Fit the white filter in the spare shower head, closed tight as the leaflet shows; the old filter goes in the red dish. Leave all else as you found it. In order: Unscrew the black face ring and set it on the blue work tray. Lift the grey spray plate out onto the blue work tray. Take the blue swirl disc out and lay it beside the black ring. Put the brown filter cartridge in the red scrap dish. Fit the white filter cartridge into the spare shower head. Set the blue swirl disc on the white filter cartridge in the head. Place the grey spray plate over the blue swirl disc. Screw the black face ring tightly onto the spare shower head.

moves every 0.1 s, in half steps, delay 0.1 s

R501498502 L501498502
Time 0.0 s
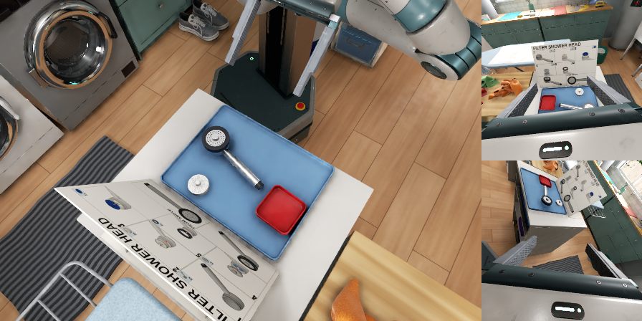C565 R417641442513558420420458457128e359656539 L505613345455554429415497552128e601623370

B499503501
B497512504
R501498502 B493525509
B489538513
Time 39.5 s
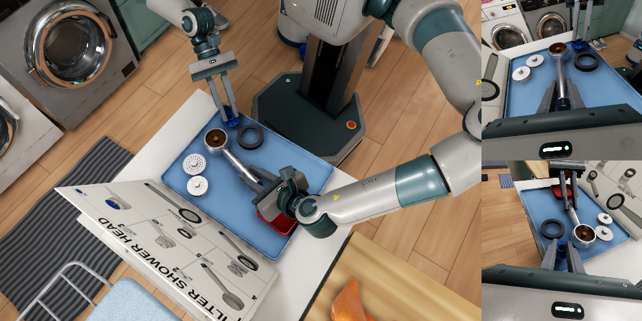C565 R485691375529564429408500462023e409650486 L496695335446558562575500566026e602613316

R502520500
R500526500
R500522500
R500514502
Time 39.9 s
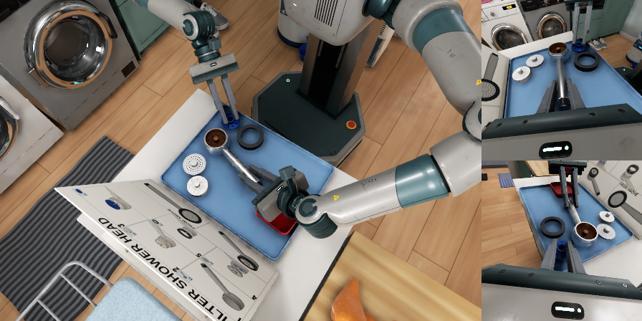C565 R485695374529564429407500462023e410653486 L496695335446558562575500566026e602613316

hold
hold
hold
R501498502500500500510
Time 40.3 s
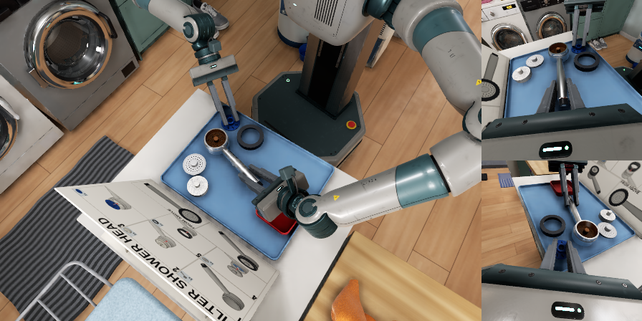C565 R485696374529563428407500462023e410654487 L496695335446558562575500566026e602613316

R501498502500500500506
R501498502
hold
R501492502
R501478502
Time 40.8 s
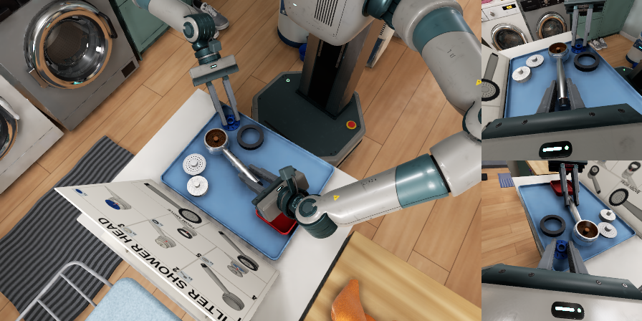C565 R485696374529564429407500462029e410654487 L495695335446558562575500566026e602613316

R500460502498508500500
R498438501494520499500e501482488
R485434494492534498493e503490480
R464442485490540498500e504502482
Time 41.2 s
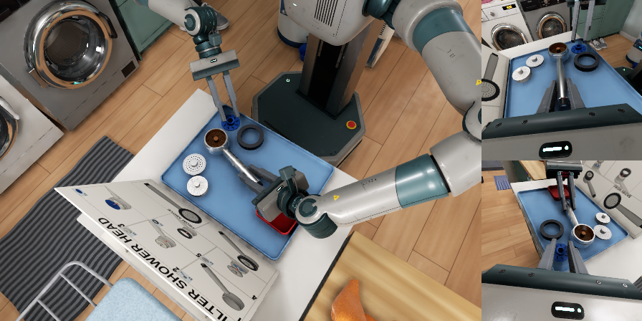C565 R485688374523562425405500470022e410651485 L495695335446558562575500566026e602613316

R448464477490542498500e506514483
R439482473490538498500e507524489
R450494478490530498500e506524493
R468498486494518499500e502518499
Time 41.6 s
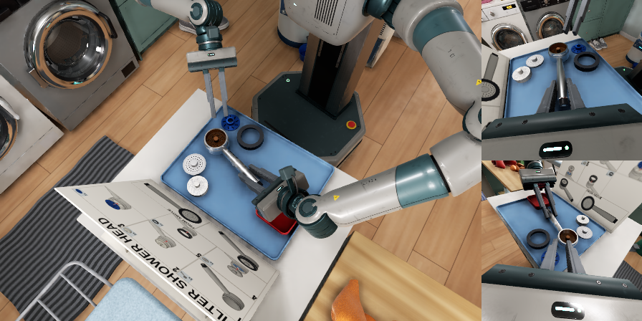C565 R476683370507558419400500492022e411654483 L496695335446558562575500566026e602613316

hold
hold
hold
hold
R501500486
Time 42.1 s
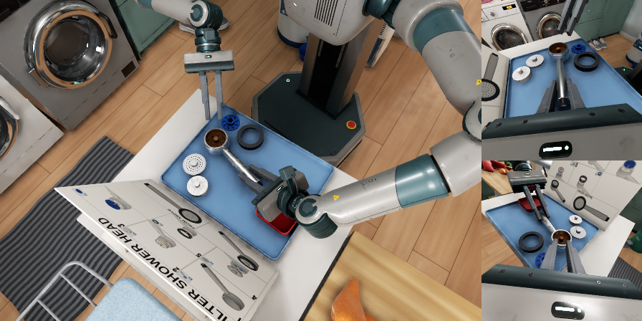C565 R474683369504557418400500495022e411655483 L495695335446558562575500566026e602613316

R503502470
R503506443
R504514431
R504524441
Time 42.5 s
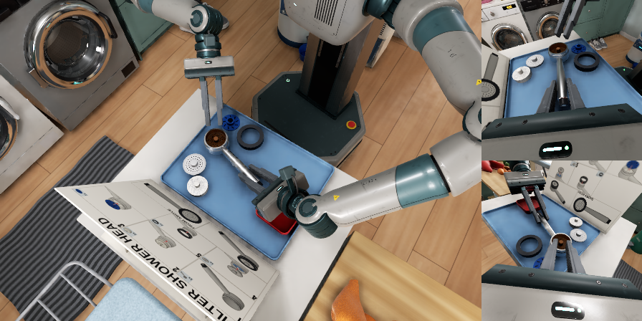C565 R475684362504557418400500495022e412656477 L496695335446558562575500566026e602613316

R502532464
R501530486e509520488
R501522496
hold
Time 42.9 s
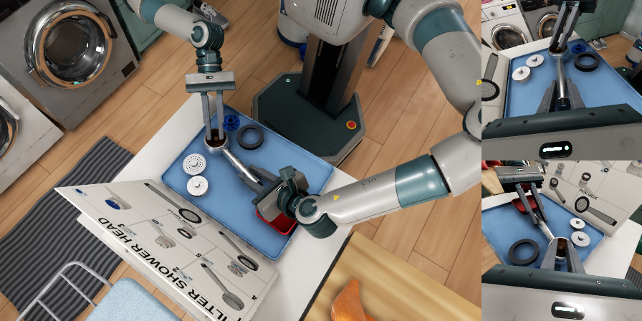C565 R475690357504557418400500495022e414660473 L495695335446558562575500566026e602613316

R500504502
hold
R500500502500500500479
hold
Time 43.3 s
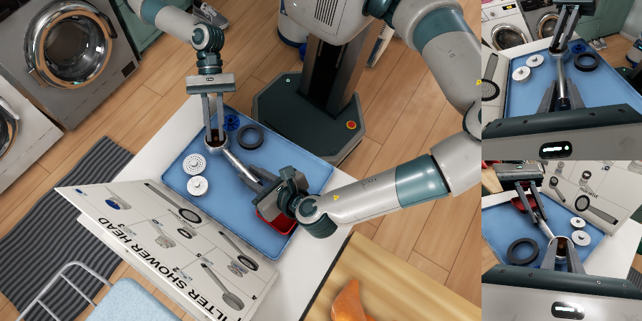C565 R475690357504557418400500495013e414660473 L495695335446558562575500566026e602613316

hold
hold
R501498502
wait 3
R500486502
R500472502
R500460502
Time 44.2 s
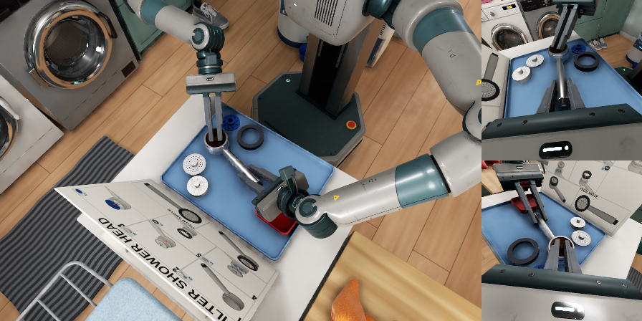C565 R475689357504557418400500495012e414659473 L495695335446558562575500566026e602613316

R501456502 L501498502500500500534
R501454502
R504452499e499462487 L502496500
R519450480500496500500e505462468 L511484488
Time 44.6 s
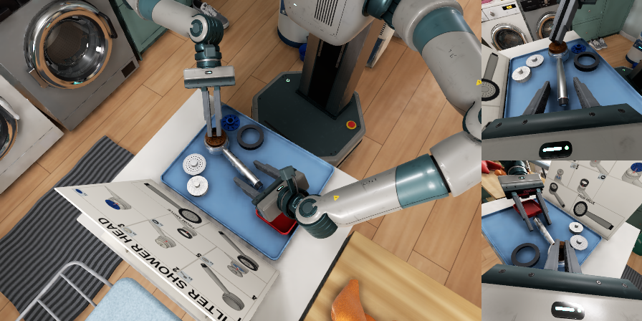C565 R475682356504557418400500495012e414654472 L496695335446557562575500566060e602613316

R539454458500492500500e512462447 L524470475
R561468432500486500500e527476422 L546452455
R578484416498484501500e539490406 L565440441
R586496405498482500500e549498398 L586436440
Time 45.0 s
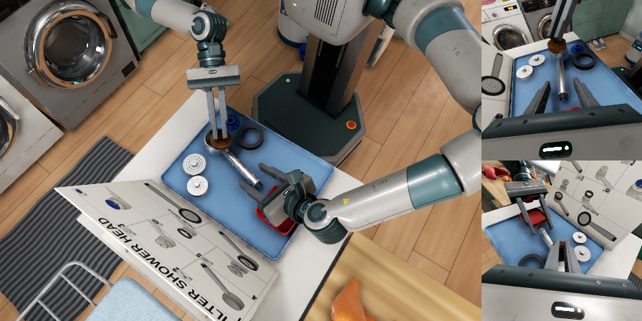C565 R483676347509557418401500489012e417649461 L502689329446557561575500566060e608611317

R589502402498484500500e553502399 L602440450
R589502402498482500500 L618452468
R591502402498484500500 L626462480
R589502402498482501500 L630470490
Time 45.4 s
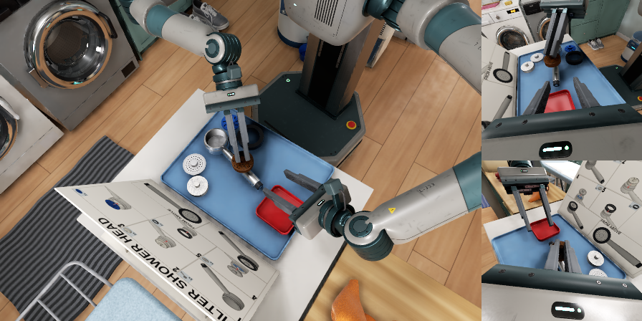C565 R498677330517557420402500479012e426649444 L520681321446557561575500566060e624609320

R589502402498484500500e574494406 L627474495
R587506403500484500500 L610478497
R583512409498486500500 L586482500
R567528427 L553488502
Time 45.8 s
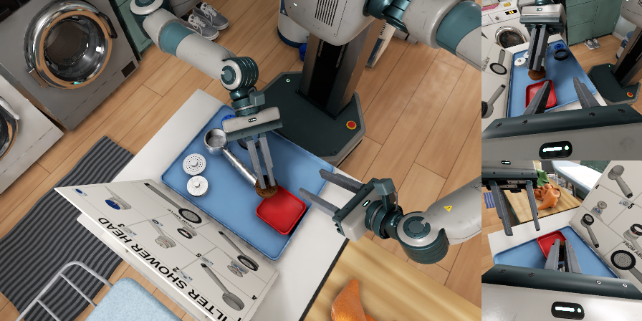C565 R512678314525557422405500470012e439648429 L538677320445557561575500567060e641611325

R545540449498494500500
R522534474
hold
hold
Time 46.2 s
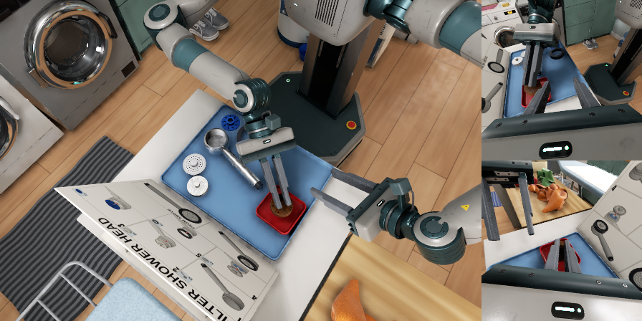C565 R518684307527557422405500467012e445652424 L541677320446557562575500566060e644612326

R501498502
L501498502
hold
hold
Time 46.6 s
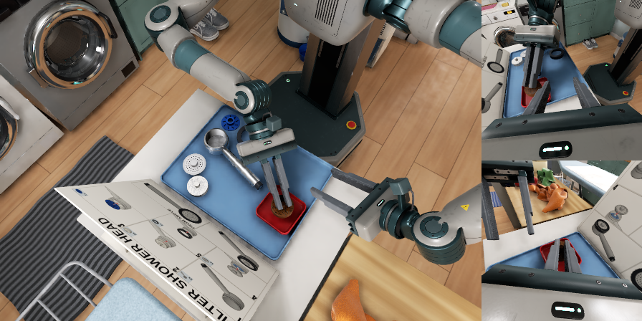C565 R518684307527557422405500467012e445652424 L542677320446557562575500566060e644612326

hold
R499496504
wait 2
R500512502
R500528502
R500536502
R501532504e504518499
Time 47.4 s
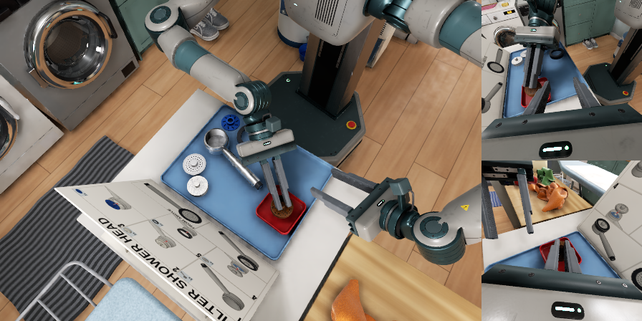C565 R518687307527557422405500467012e445655424 L542677320446557562575500566060e644612326

R501520504
hold
hold
hold
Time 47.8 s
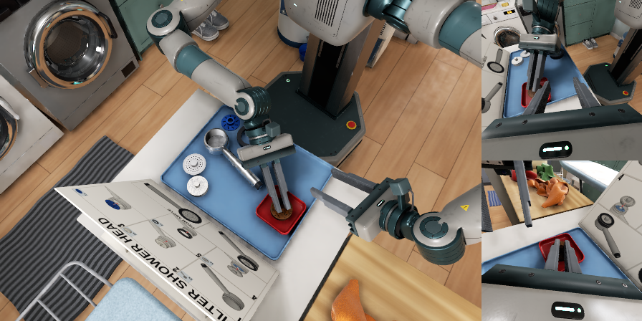C565 R518690307527557422405500468012e445656425 L542677320446557562575500566060e644612326

R500498502500500500510
R500498502500500500509
hold
hold
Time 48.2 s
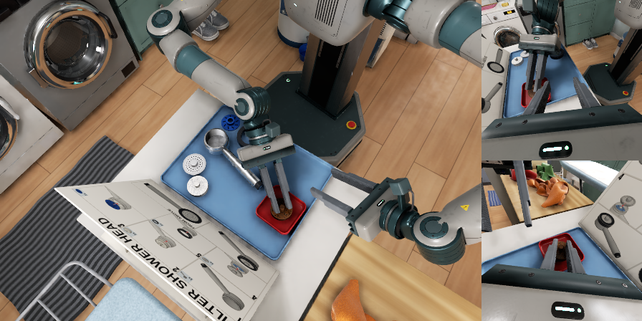C565 R518690307527557422405500468021e445656425 L542677320446557562575500566060e644612326

R501496502
R500482502
R495468505500502500500 L497498503
R471452520498506500500 L481500504
R440448535498512500507 L458502504
R405460554498516500500 L425506505
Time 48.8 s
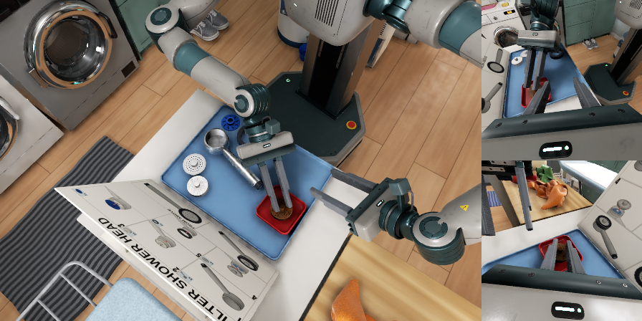C565 R516686308525556421405500469026e442653427 L540677320446557562575500566060e642611326

R384476563498518500500e429496574 L398512505
R375490569498518500500e426506585 L384516505
R370496572496518499500e426506594 L377518508
R372498572496520499500e432508595 L379522517
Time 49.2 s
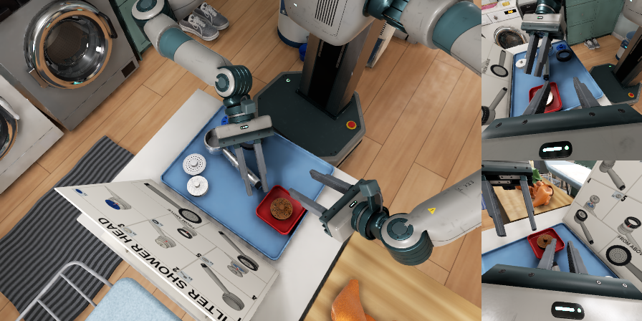C565 R498682318518555419402500479028e430653440 L524679320447558562576499565060e625609321

R372500572498520501500 L387526527
R372504572498520500500 L407526536
R377508569498518500500 L434524538
R393512561498516500500e458514589 L463514528
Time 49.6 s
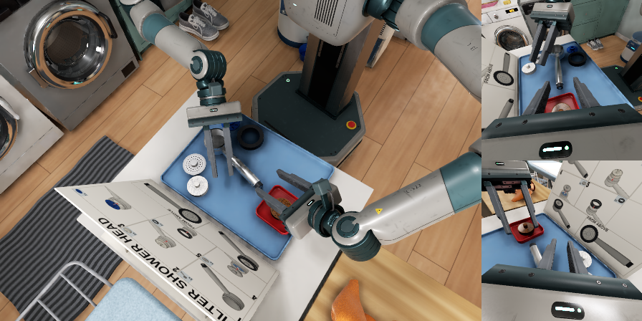C565 R476682330508554416400500490028e420655457 L506684324447558562576499565060e611609318

R417514548498512500500e471512569
R449512531e484506541
L500498502
R492500506
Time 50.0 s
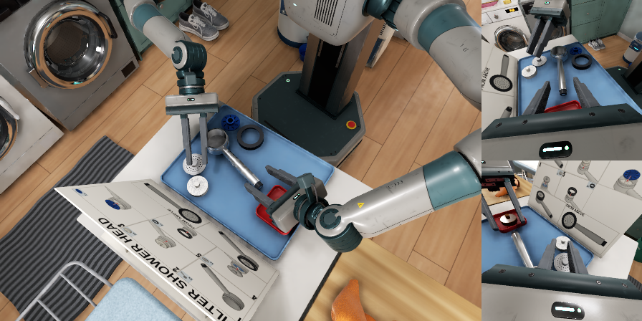C565 R463685337503553415400500496028e416657466 L503685327446558562575500566060e609609318

hold
hold
R499506485 L491508512
R502514467 L480522524
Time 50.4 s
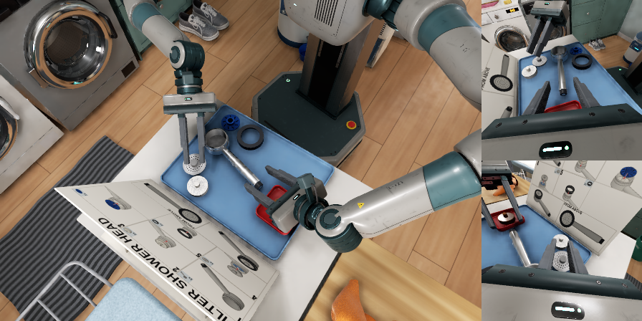C565 R462685337503553415400500497028e416657466 L503686327446557562575500566060e609610318

R503526445 L468540540
R503532437 L462550547500500500484
R503528445 L468544542
R503520462 L476532531
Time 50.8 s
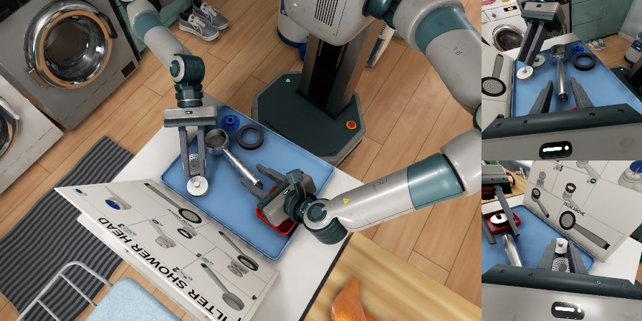C565 R463690327503553415400500497028e420659459 L497693333446557562575500566044e604612317

R501510480
hold
L499500504
R500498502500502502472 L500498502498498500460
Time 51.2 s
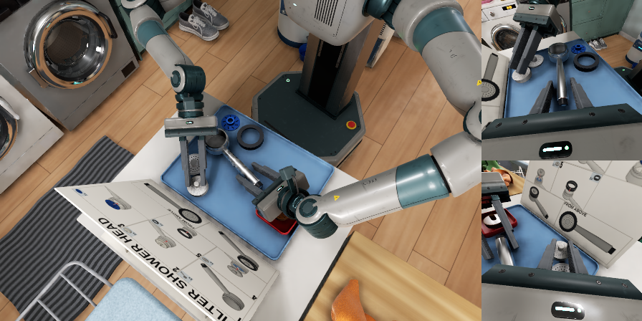C565 R463691324503553415400500497028e421661456 L496695335446557562575500566044e602613316

L500498502498500500460
L500498502500500500471
L500498502500500500500
hold
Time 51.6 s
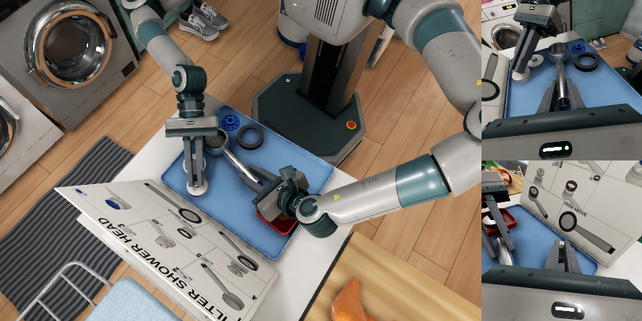C565 R463691324502553415400499497012e421661456 L496695335446557562575500566026e602614316

hold
R501462502e495468497
R502430509
R512414536496498499500
R525428570494498499500
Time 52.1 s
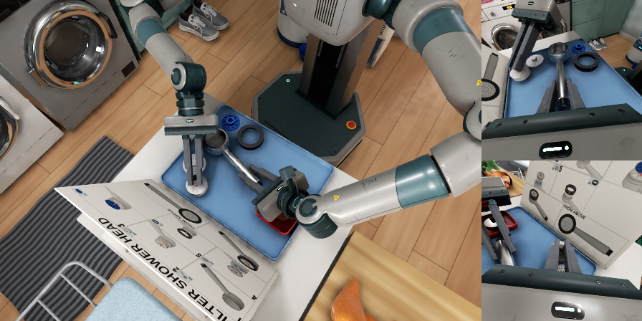C565 R463685324502553415400499498012e420655456 L496695335446557562575500566026e602613316

R534456600492498498500e470500565
R540478616492498498500e473514572
R543492621492498500500e474522576
R544500619494498501500
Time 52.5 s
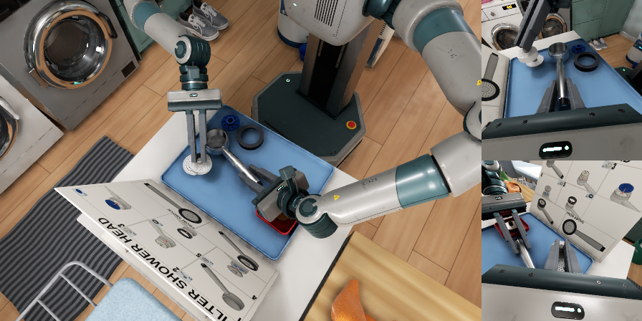C565 R468678340503549413400500497012e415656467 L496695335446558561575500566026e602613316

R538506601
R529512577498498500500
R518514547
hold
